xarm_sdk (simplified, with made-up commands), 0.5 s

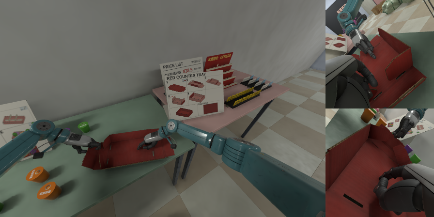R 501 39 797, 1 19 -98, 8 98 19, 0, tips 33 78 94, 29 110 121, 5 40 64. L 472 330 856, 1 -12 -99, -9 99 -12, 27, tips 16 -18 106, 16 -77 108, 6 -44 74. Base. Camera 145 -8 1387, 77 -7 -64, -9 -100 0
right.set_servo_cartesian([500.7, 38.6, 797.3, 169.2, -0.3, 175.3])
right.set_gripper_position(0)
right.move_thumb(32.8, 77.8, 94.3)
right.move_index(28.6, 110.3, 121.2)
right.move_middle(5.3, 40.0, 63.9)
left.set_servo_cartesian([471.6, 329.6, 856.4, -173.0, 0.1, -174.9])
left.set_gripper_position(240)
left.move_thumb(16.3, -18.0, 106.2)
left.move_index(16.0, -76.5, 107.7)
left.move_middle(6.2, -43.5, 74.1)
base.move(0.0, 0.0, 0.0)

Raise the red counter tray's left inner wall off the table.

right.set_servo_cartesian([497.3, 30.6, 772.0, 175.2, 0.1, 175.8])
right.move_thumb(33.3, 78.4, 94.0)
right.move_index(25.1, 78.4, 126.2)
right.move_middle(5.3, 40.0, 63.8)
left.set_servo_cartesian([477.7, 268.2, 883.4, -172.7, -0.2, -174.9])
left.set_gripper_position(224)
left.move_thumb(16.1, -19.1, 105.3)
left.move_index(15.7, -76.6, 107.7)
left.move_middle(6.2, -43.5, 73.5)
